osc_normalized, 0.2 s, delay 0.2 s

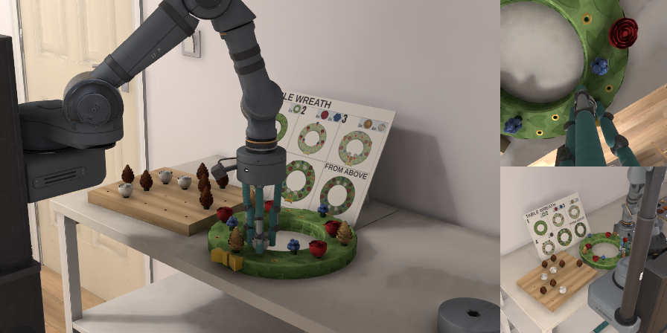R 347 -326 56, 0 0 -100, 14 -99 0, 35. Camera -645 -1271 649, 68 67 -30, 70 -71 1

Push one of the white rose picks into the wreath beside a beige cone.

[0.000, 0.000, 0.003, 0.000, 0.000, 0.000, 0.24]
